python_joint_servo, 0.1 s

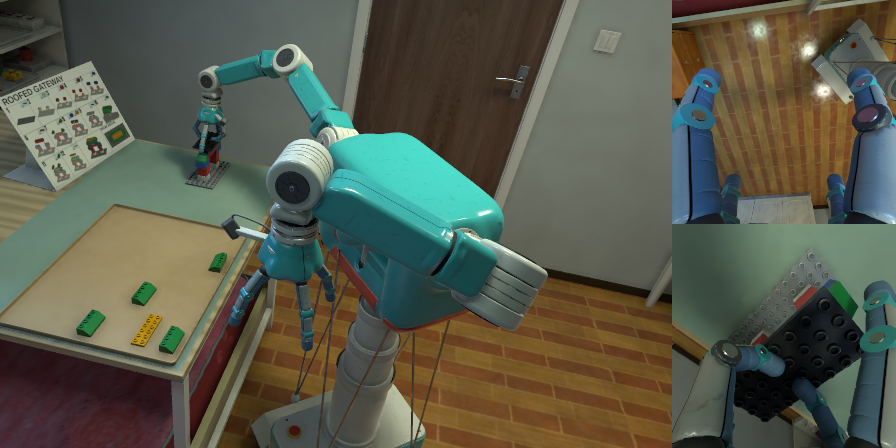R joints 18 115 -61 67 136 -63 -9, 229 -776 887, 2 0 -100, 81 -59 1, 15, tips 0 -9 110, 84 0 118, 0 20 111, -83 0 118. L joints 122 72 -86 84 -60 108 -49, 449 318 1178, 0 0 -100, 1 -100 0, 126, tips 0 73 123, 73 0 123, 0 -73 123, -73 0 123. Torso joints 377. Base. Camera 709 817 1702, -45 -70 -55, -88 46 14
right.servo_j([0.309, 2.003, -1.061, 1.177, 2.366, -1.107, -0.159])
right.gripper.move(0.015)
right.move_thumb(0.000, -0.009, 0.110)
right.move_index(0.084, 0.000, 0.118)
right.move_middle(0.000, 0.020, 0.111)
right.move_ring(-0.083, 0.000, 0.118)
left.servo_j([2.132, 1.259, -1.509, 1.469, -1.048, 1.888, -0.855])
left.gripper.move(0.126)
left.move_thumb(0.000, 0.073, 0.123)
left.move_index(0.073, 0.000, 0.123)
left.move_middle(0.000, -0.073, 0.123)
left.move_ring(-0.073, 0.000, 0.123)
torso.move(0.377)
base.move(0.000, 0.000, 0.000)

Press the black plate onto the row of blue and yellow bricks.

right.servo_j([0.309, 1.979, -1.060, 1.159, 2.357, -1.121, -0.159])
right.gripper.move(0.000)
right.move_thumb(0.000, -0.003, 0.108)
right.move_middle(0.000, 0.009, 0.108)
left.servo_j([2.136, 1.251, -1.509, 1.463, -1.048, 1.892, -0.852])
